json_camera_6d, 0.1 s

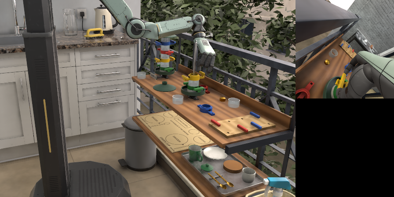R 287 -142 1586, -17 94 29, 40 33 -85, 32, tips 19 21 149, 19 90 150, 8 54 76, -13 52 67. Base. Camera 570, 1 -93 -36
{"arm": {"position": [0.287, -0.142, 1.586], "rotation": [0.901, 0.029, 0.434, 0.400, 0.335, -0.853], "gripper": 0.032, "thumb": [0.019, 0.021, 0.149], "index": [0.019, 0.090, 0.150], "middle": [0.008, 0.054, 0.076], "ring": [-0.013, 0.052, 0.067]}, "base": [0.000, 0.000, 0.000]}

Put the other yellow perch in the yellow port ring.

{"arm": {"position": [0.287, -0.139, 1.587], "rotation": [0.901, 0.028, 0.434, 0.400, 0.334, -0.853], "gripper": 0.017, "thumb": [0.019, 0.041, 0.145], "index": [0.022, 0.070, 0.146], "middle": [0.008, 0.054, 0.076], "ring": [-0.013, 0.052, 0.067]}, "base": [0.000, 0.000, 0.000]}
